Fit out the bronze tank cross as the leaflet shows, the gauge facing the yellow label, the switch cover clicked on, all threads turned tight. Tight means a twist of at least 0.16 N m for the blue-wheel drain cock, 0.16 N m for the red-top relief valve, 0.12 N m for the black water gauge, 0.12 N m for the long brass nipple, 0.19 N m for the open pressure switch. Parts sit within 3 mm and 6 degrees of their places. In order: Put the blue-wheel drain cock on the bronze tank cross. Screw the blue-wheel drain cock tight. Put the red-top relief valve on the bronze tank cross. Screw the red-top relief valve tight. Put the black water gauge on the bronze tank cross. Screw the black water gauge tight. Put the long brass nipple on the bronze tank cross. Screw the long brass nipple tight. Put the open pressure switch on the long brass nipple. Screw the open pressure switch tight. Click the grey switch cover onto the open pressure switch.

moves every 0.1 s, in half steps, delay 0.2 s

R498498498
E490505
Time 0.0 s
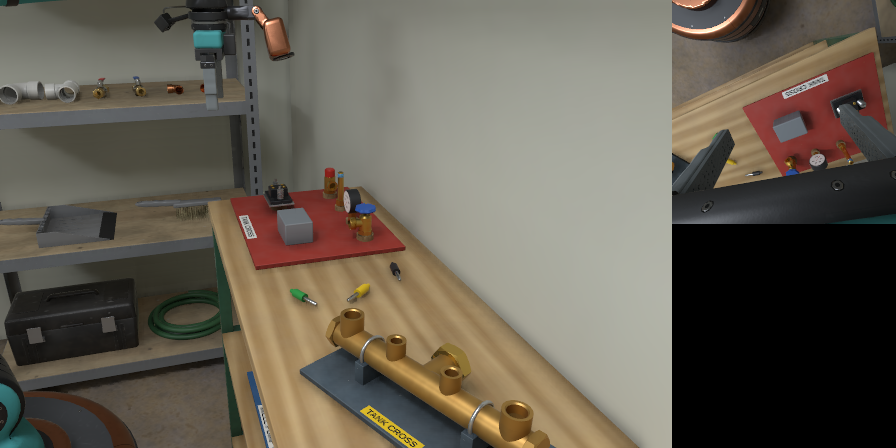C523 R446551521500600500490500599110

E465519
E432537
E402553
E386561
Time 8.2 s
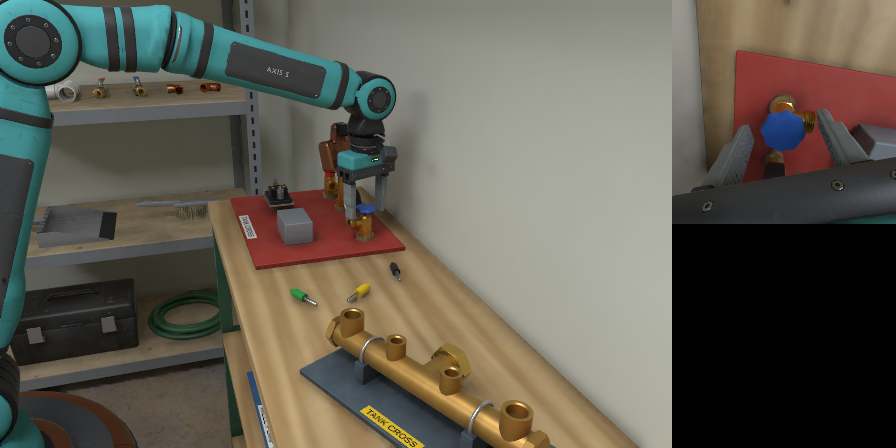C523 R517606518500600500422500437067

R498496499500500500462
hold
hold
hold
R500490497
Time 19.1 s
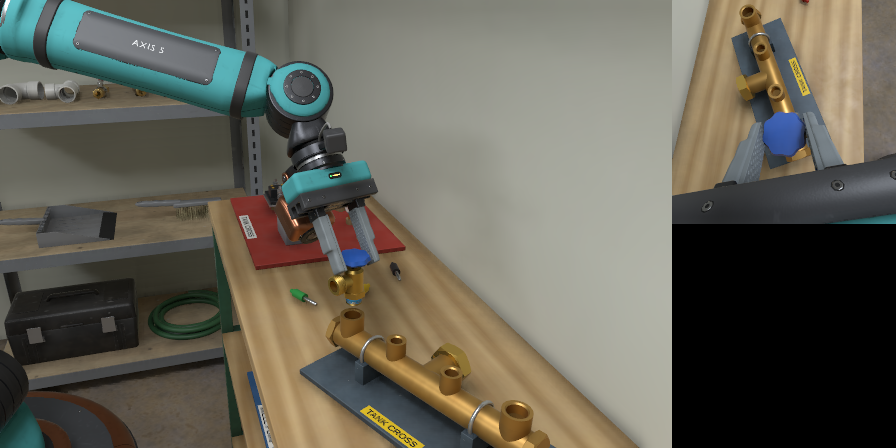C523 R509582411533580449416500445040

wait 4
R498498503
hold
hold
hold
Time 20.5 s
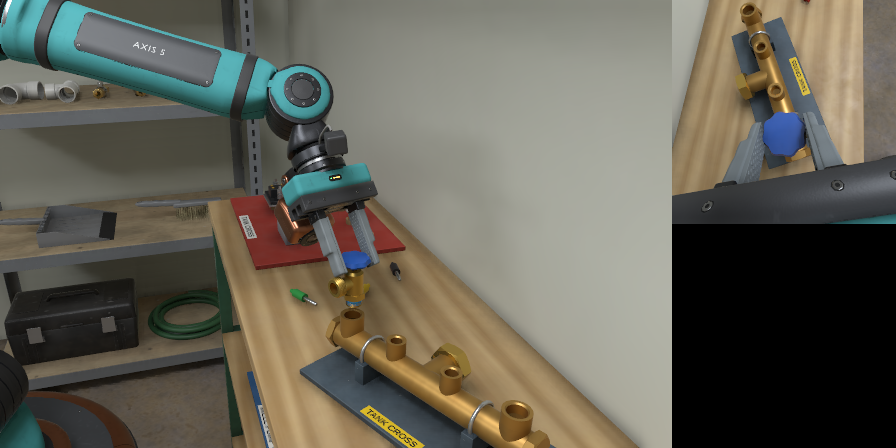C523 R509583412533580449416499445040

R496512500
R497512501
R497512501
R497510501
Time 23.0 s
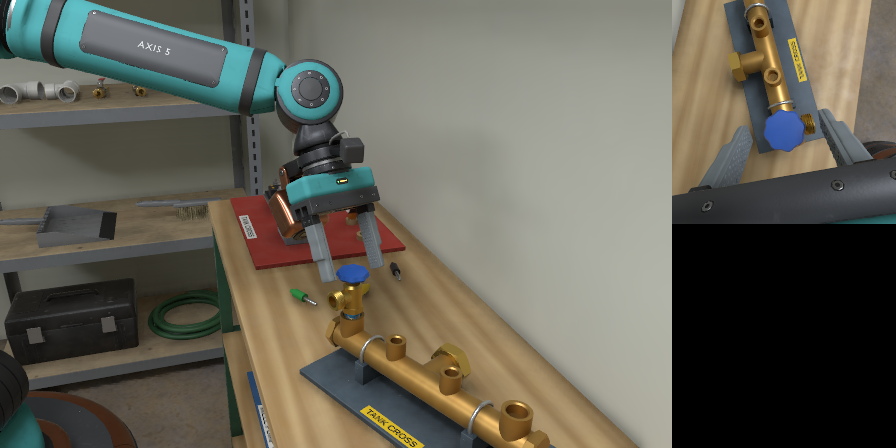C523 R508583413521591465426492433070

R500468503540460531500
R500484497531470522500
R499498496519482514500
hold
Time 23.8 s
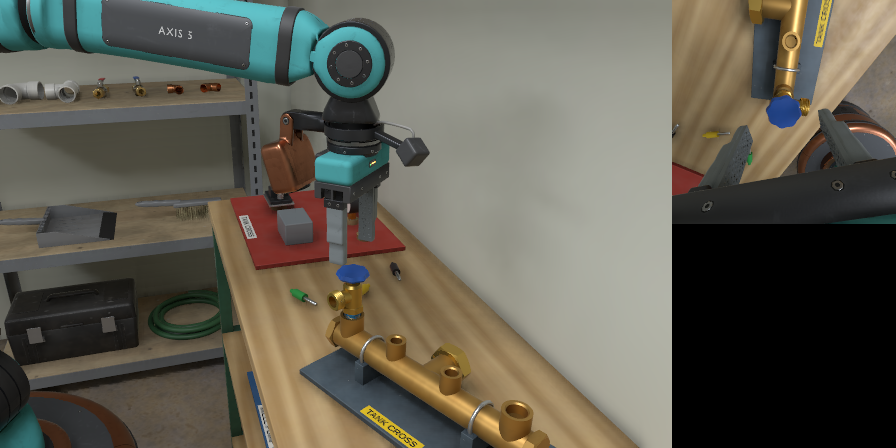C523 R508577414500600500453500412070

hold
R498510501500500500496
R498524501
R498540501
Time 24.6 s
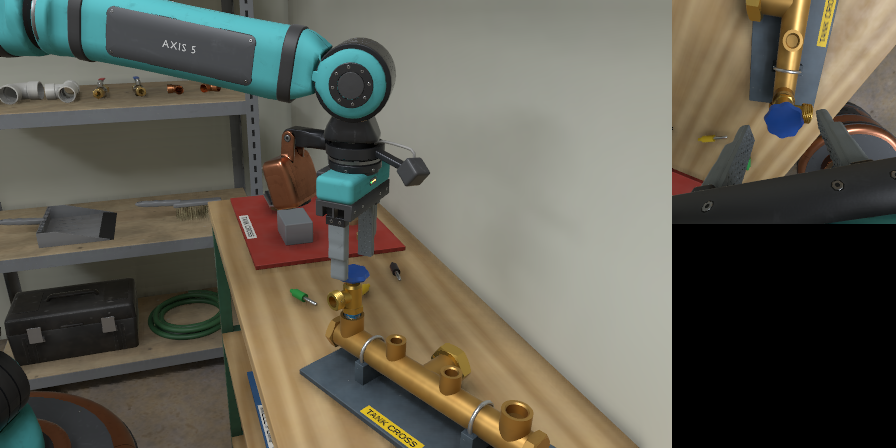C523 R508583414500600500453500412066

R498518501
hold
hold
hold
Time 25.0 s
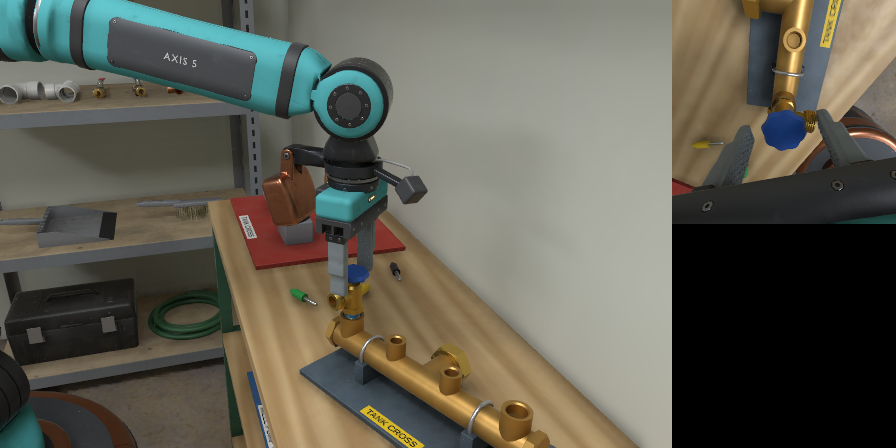C523 R508588414500600500454500411066

hold
R498498501500500500462
hold
hold
hold
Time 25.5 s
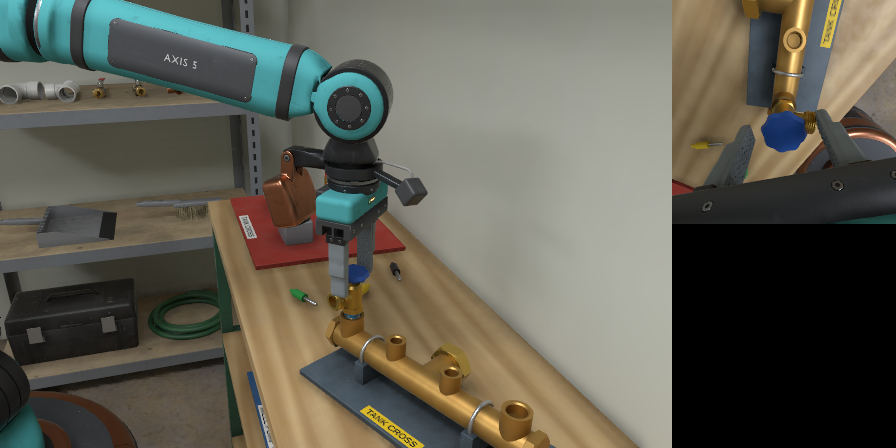C523 R508588414500600500454500411054

R498498501500524500500
R498498501500564500500
R498498501500602500500
R498498501500626500500
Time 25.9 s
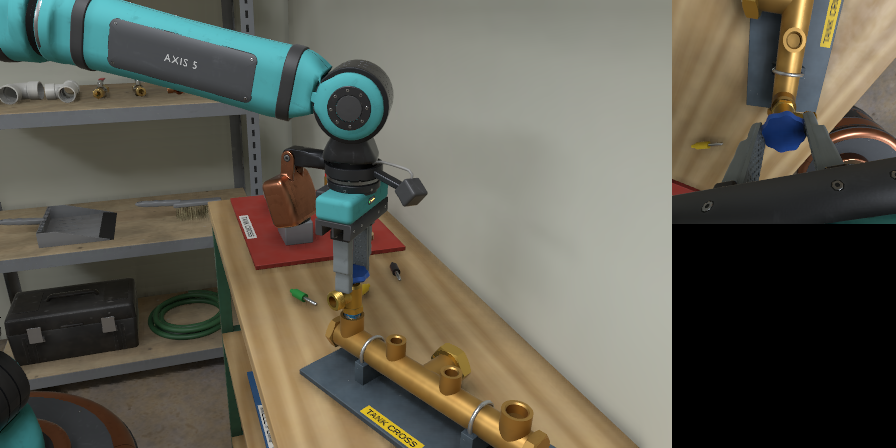C523 R508588414500600500452500412040

R499498501500634500500
R497498500500638500500
R497498501500638500500
R498498501500638500500
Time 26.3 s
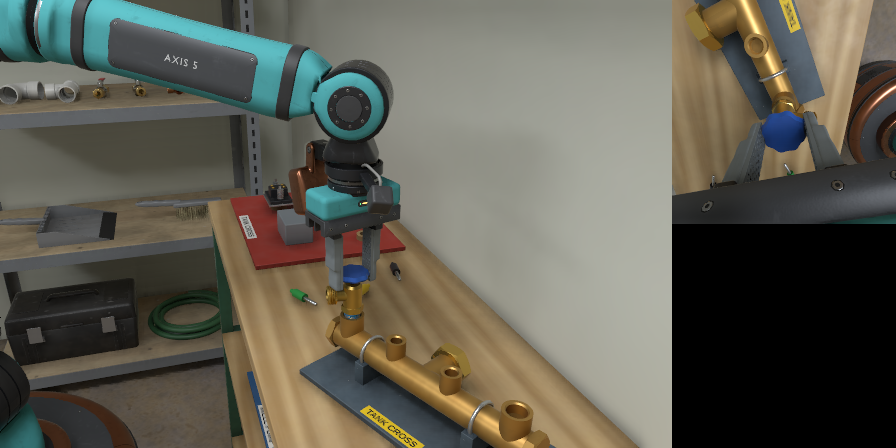C523 R508588414500600500410500456040

R498498500500638500500
R498498500500638500500
R498498501500638500500
R498498501500638500500
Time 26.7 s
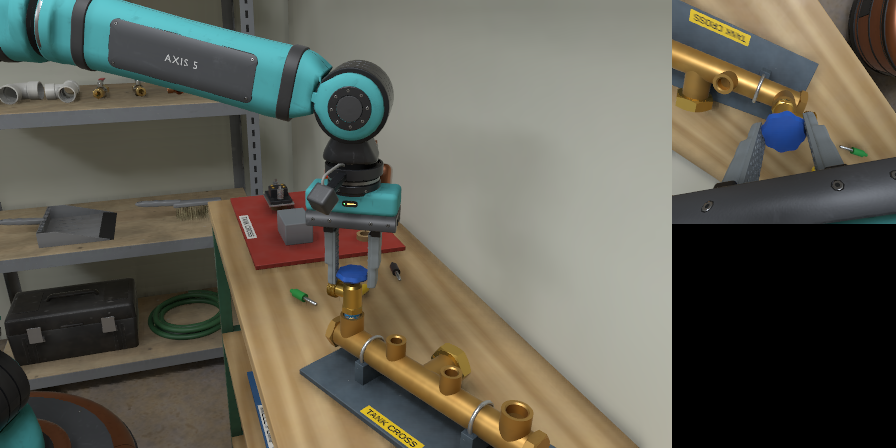C523 R508588414500600500405500532040

R498498501500638500500
R497498500500638500500
R497498501500636500500
R498498501500636500500
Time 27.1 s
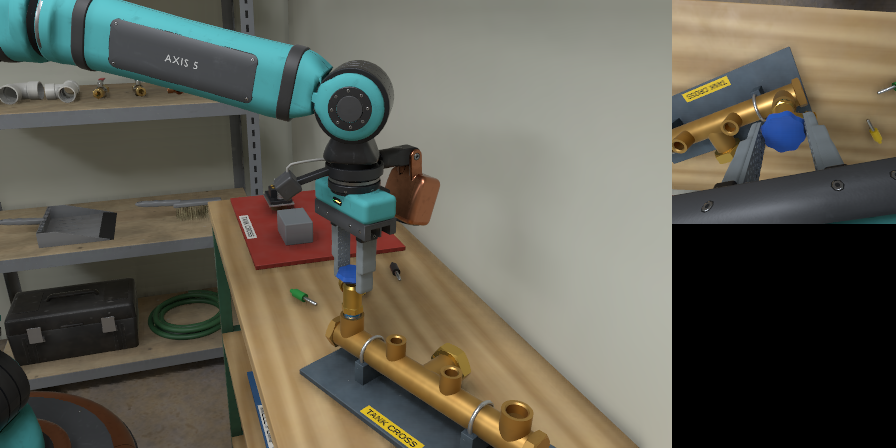C523 R508589414500600500454500589040

R498498502500638500500
R498498500500638500500
R498498501500638500500
R498498501500638500500
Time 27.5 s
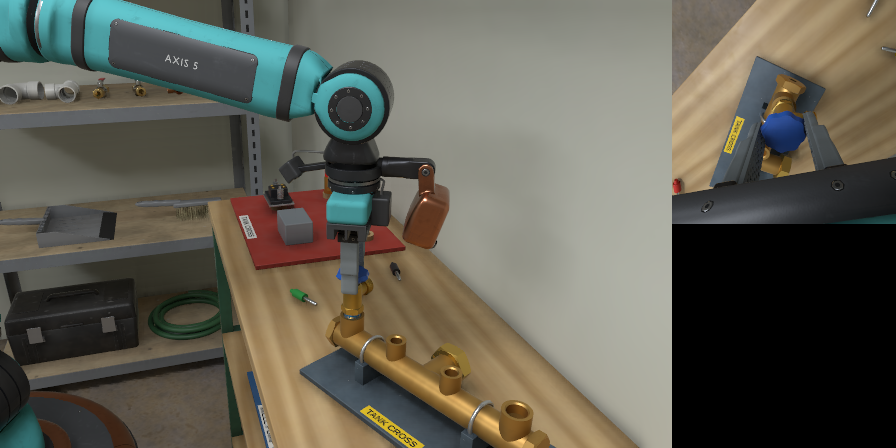C523 R508589414500600500528500596040

R498498501500638500500
R499498502500638500500
R497498501500638500500
R497498501500638500500
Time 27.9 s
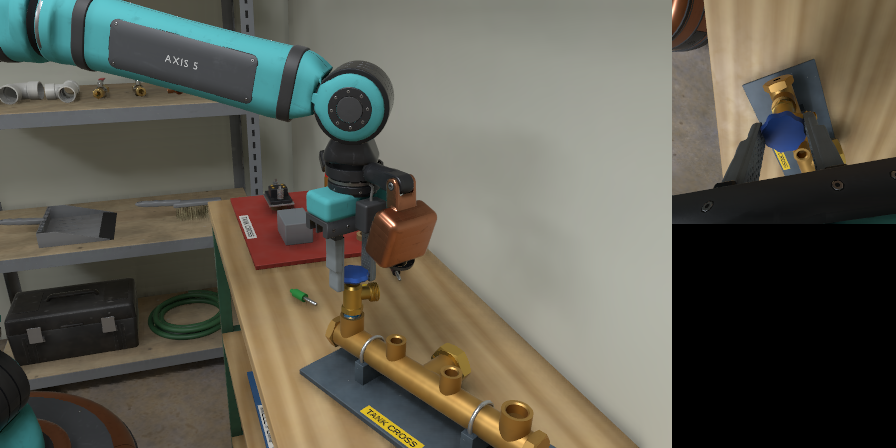C523 R508589414500600500592500540040

R498498502500638500500
R498498502500638500500
R498498501500638500500
R498498501500638500500
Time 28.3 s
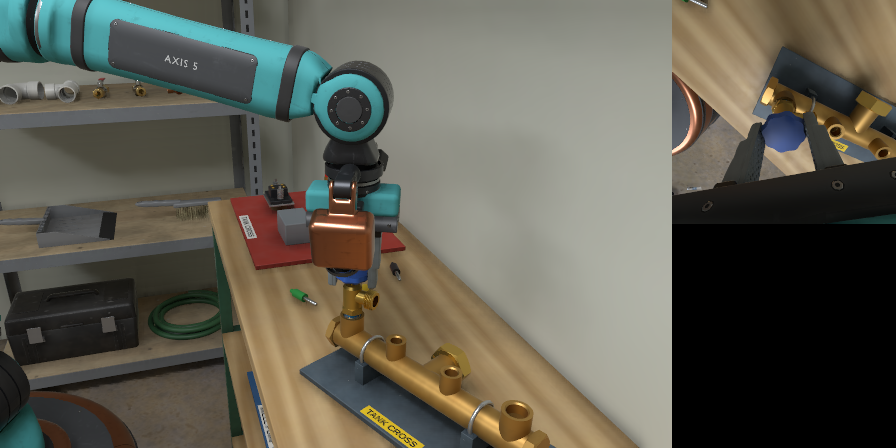C523 R508589414500600500597500474040

R498498501500638500500
R499498501500636500500
R497498501500614500500
R497498501500574500500
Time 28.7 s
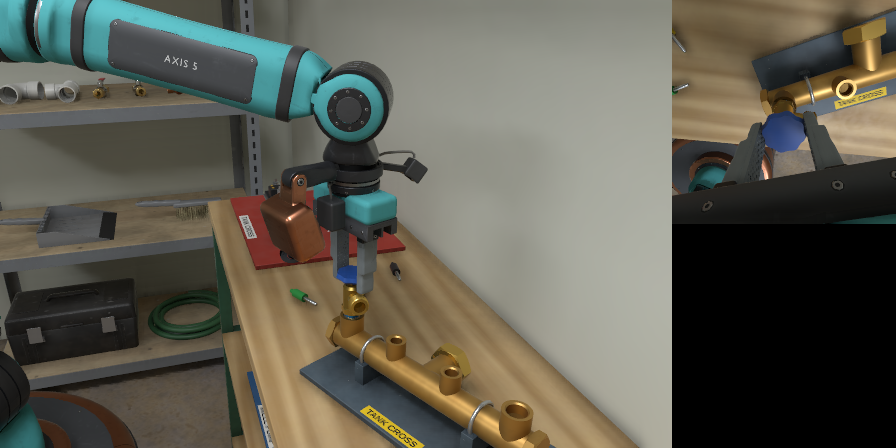C523 R508589414500600500551500414040

hold
hold
hold
hold
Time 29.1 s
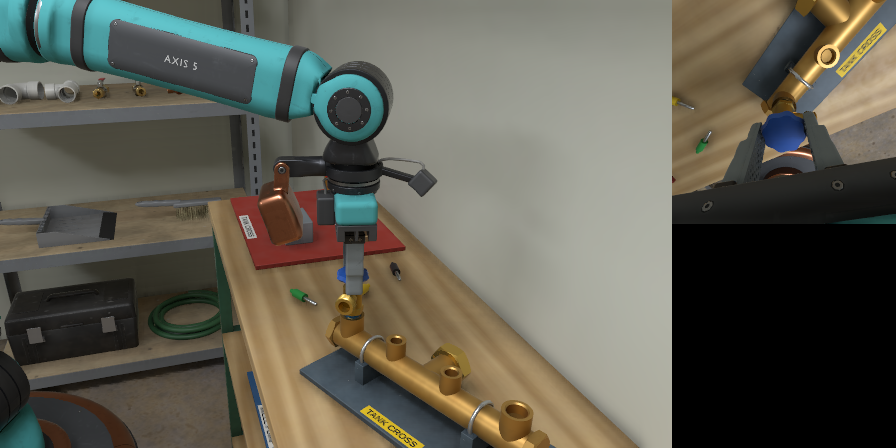C523 R508589414500600500503500400040

R498498502500500500512
hold
hold
hold
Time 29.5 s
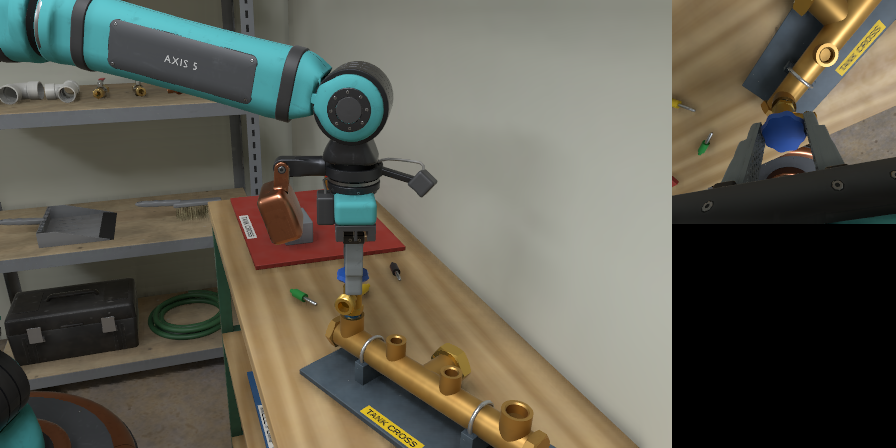C523 R508589414500600500502500400051

R498496500500492500500
R498496500500456500500
R498496500500414500500
R498496500500380500500
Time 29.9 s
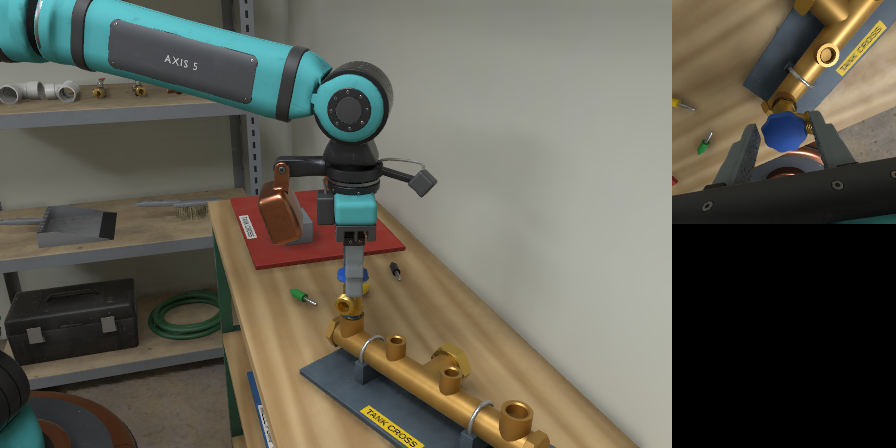C523 R508589414500600500508500400052

R498496502500364500500
R497496501500360500500
R499498502500358500500
R499498501499358499500
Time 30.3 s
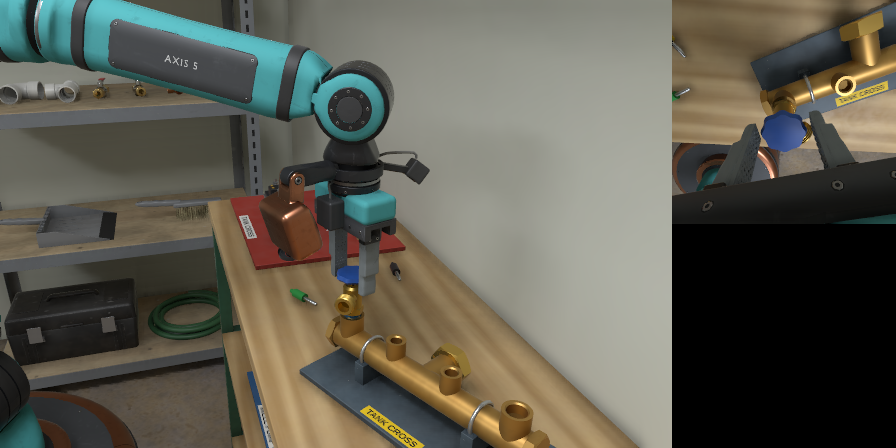C523 R508589414500600500563500422052

R498498501499358498500
R498496501499360498500
R498496500500360500500
R498496500500360500500
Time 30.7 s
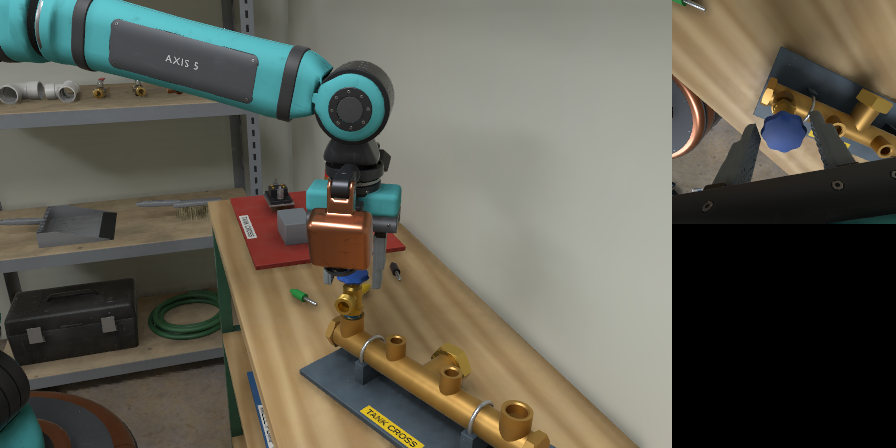C523 R508589414500600500600500490052

R498498502500358500500
R497498501500358500500
R497498501501358498500
R499496501501360499500
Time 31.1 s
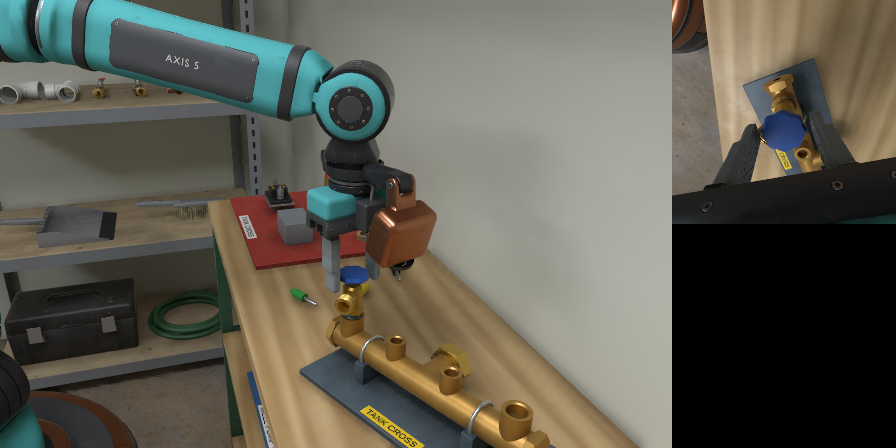C523 R508588414500600500577500564052

R498496501502360499500
R498496501500360500500
R498498500500358500500
R498498500500358500500
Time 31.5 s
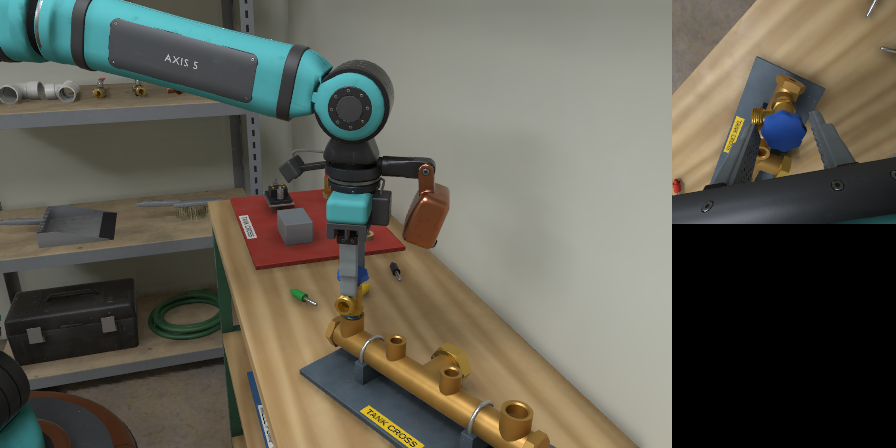C523 R508588414500600500499500600052

R498498502500358500500
R497498501500358500500
R497498501500366500500
R499498501500404500500
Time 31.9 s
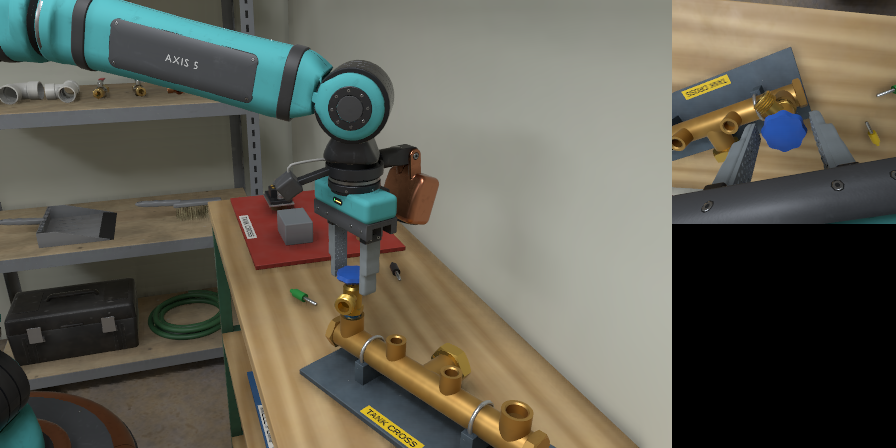C523 R508588414500600500435500576052

R498498501500446500500
hold
hold
hold
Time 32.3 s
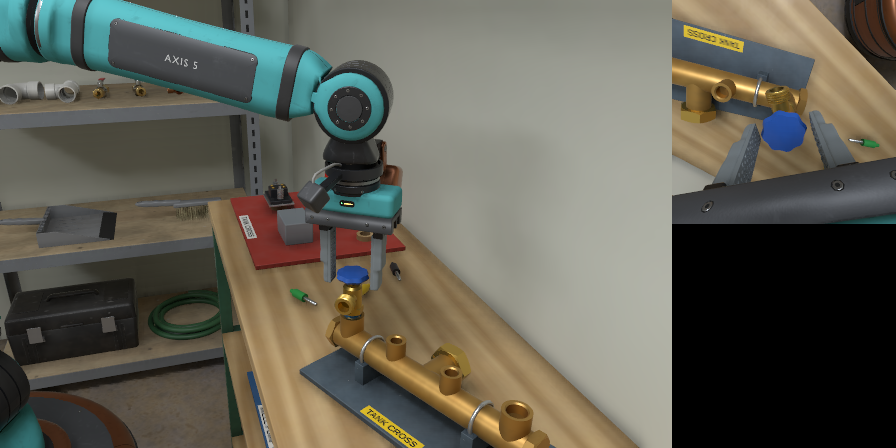C523 R508589414500600500406500534052

hold
R498496501500500500476
hold
hold
hold
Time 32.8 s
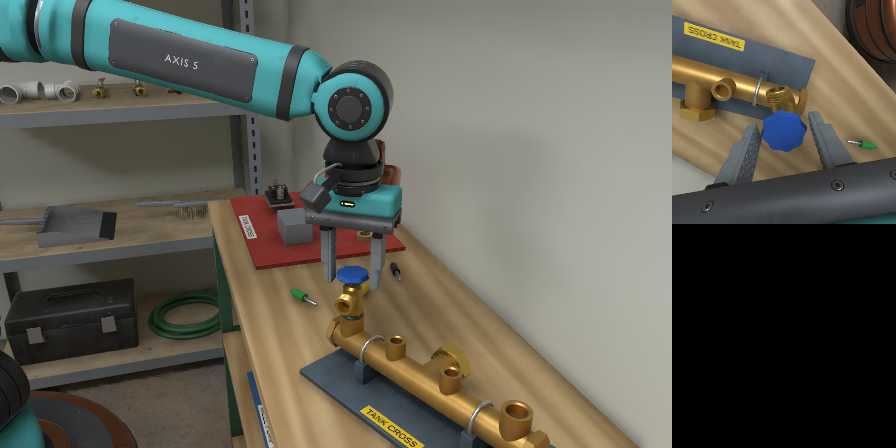C523 R508589414500600500406500533041

R498496501500524500500
R498496501500566500500
R498498501500606500500
R498498501500630500500
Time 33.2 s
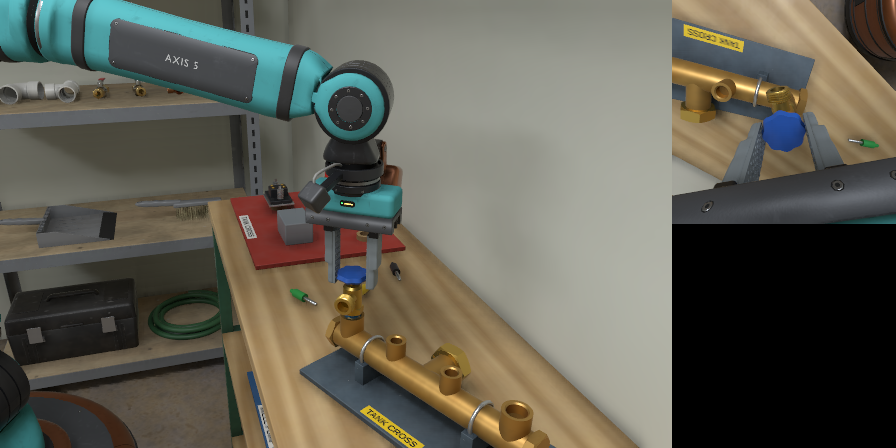C523 R508589414500600500410500544040

R498498501500638500500
R497498500500640500500
R497498501500640500500
R497498501500642500500
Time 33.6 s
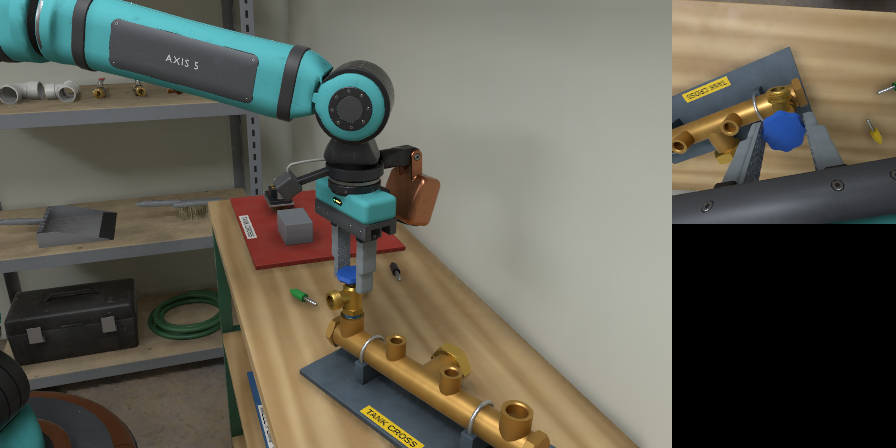C523 R508589414500600500454500589040

R498498502500642500500
R498498502500642500500
R498498500500642500500
R498496501500642500500
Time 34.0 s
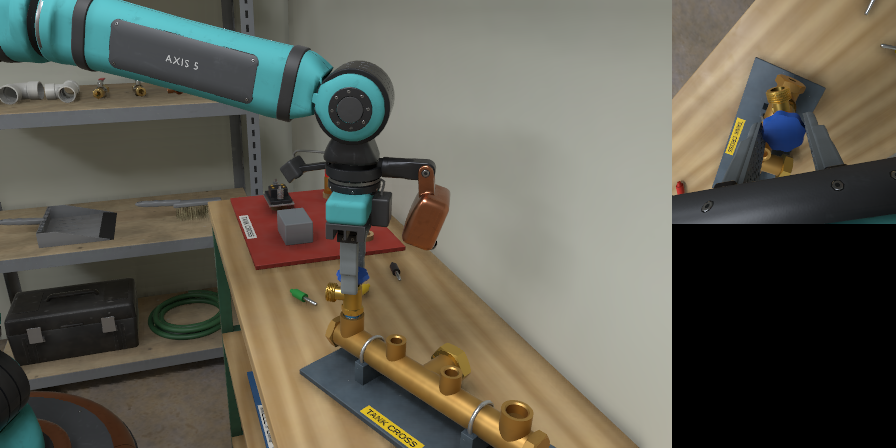C523 R508589414500600500531500595040

R498496501500642500500
R499496501500640500500
R497496501500640500500
R497496501500640500500
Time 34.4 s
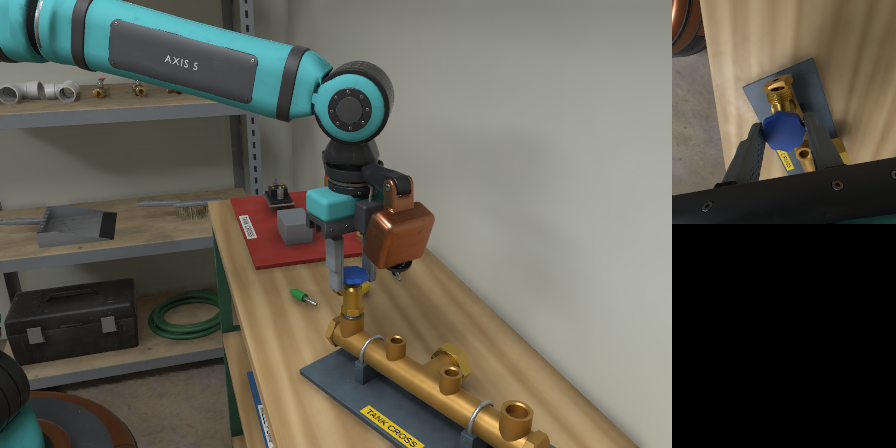C523 R508589414500600500593500536040

R498496502500642500500
R498496502500642500500
R498496500500642500500
R498496501500642500500
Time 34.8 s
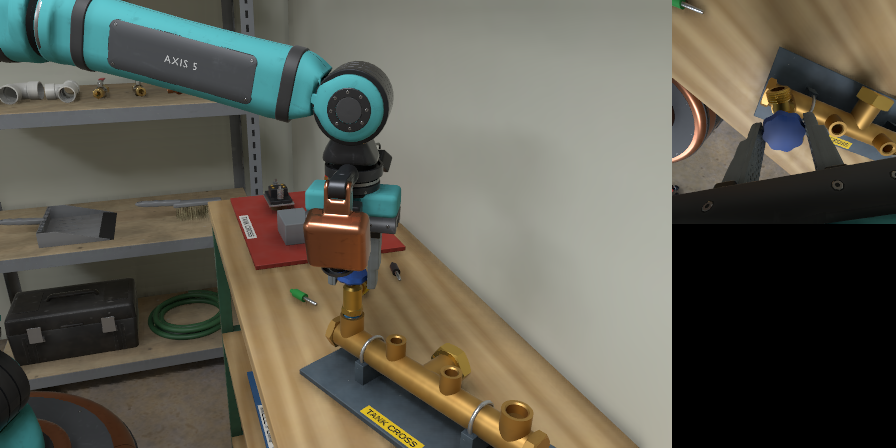C523 R508589414500600500595500468040

R498496501500642500500
R499496501500642500500
R499496502500618500500
R497496501500576500500
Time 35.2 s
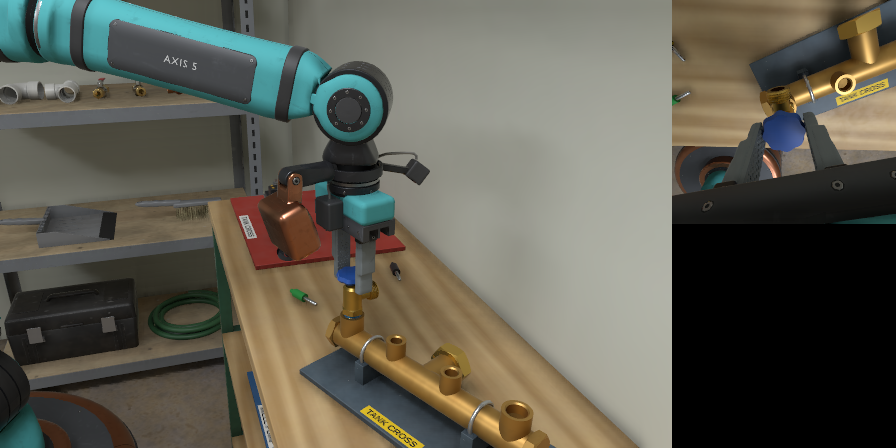C523 R508589414500600500534500406040

hold
hold
hold
hold
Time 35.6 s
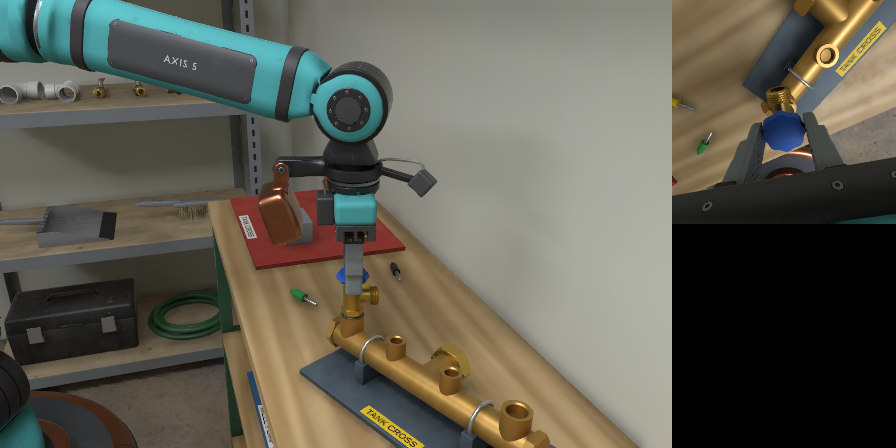C523 R508589414500600500502500400040

R498496502500500500512
hold
hold
hold
R498498500500492500500
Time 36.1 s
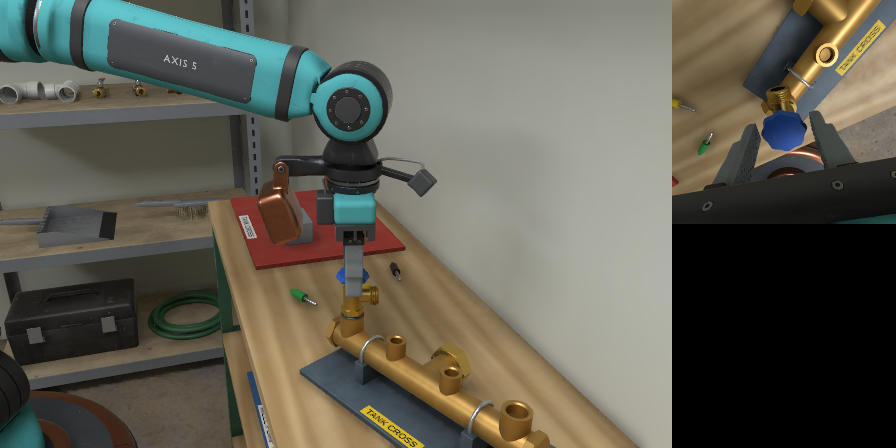C523 R508589414500600500502500400052

R498498500500456500500
R498498500500414500500
R498498500500380500500
R498498502500364500500
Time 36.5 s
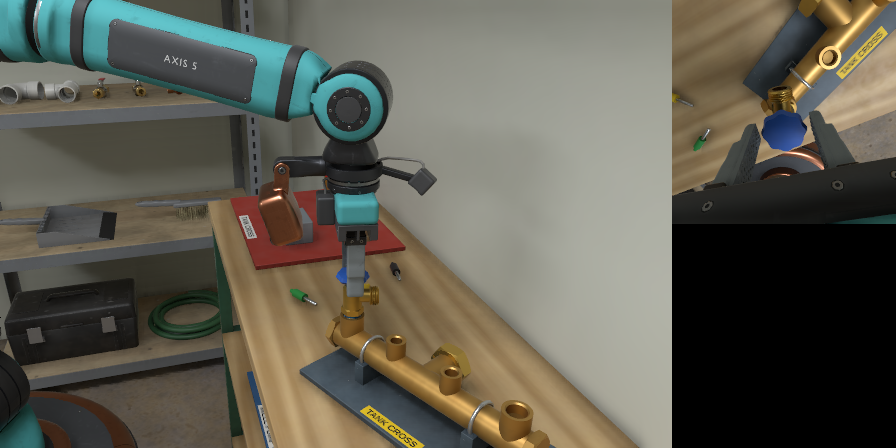C523 R508589414500600500513500401052

R497498501500360500500
R499498502500358500500
R499498501499358499500
R498498501499358498500
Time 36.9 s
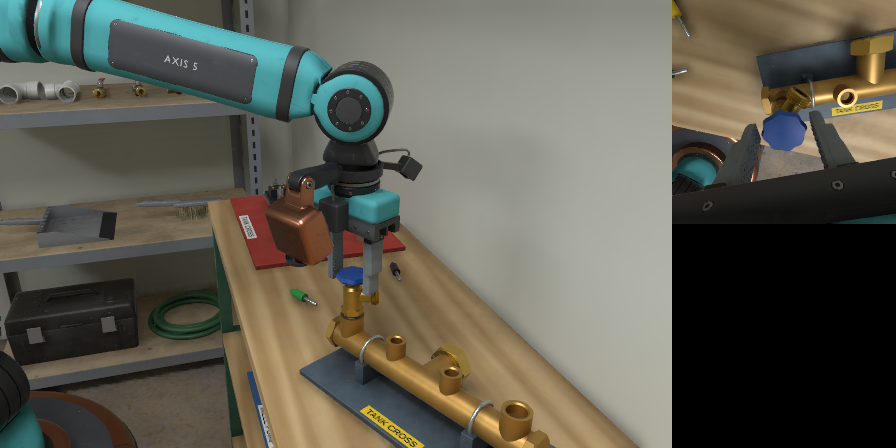C523 R508589414500600501577500436052

R498496501499360498500
R498496500500360500500
R498496500500360500500
R498498502500358500500
